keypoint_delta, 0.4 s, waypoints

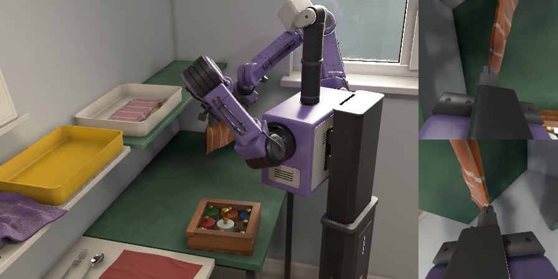R 98 683 1800, -13 83 53, -70 -46 55, 2. L -11 682 1666, -13 83 54, 69 47 -55, 2. Base. Camera 1709, -1 41 91, 100 3 0

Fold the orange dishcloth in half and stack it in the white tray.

R500460500497498502503502498 L500460500497498502503502498 B500500500
